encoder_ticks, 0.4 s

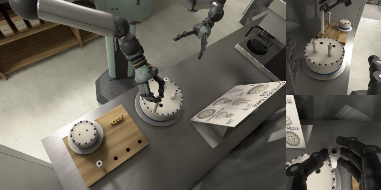R joints 115 22 -107 111 -46 -27 -127, 627 66 286, 70 41 -59, 53 -85 3, 17, tips 0 -17 144, 23 13 145, 0 18 147, -23 13 145. L joints -35 41 67 144 -67 29 160, 369 285 283, 61 -74 -29, -77 -64 0, 126, tips 0 76 145, 23 -74 147, 0 -74 147, -23 -74 147. Torso joints 757. Camera 940 -121 932, -45 17 -88, 18 98 10
3358,2300,835,3311,1525,1744,607,17,0,-17,144,23,13,145,0,18,147,-23,13,145,1650,2511,2808,3685,1290,2376,3864,126,0,76,145,23,-74,147,0,-74,147,-23,-74,147,757

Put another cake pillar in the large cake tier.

3364,2215,850,3332,1491,1713,686,2,0,-12,143,23,13,145,0,10,144,-23,14,145,1649,2509,2804,3686,1291,2373,3861,126,0,76,145,23,-74,147,0,-74,147,-23,-74,147,759
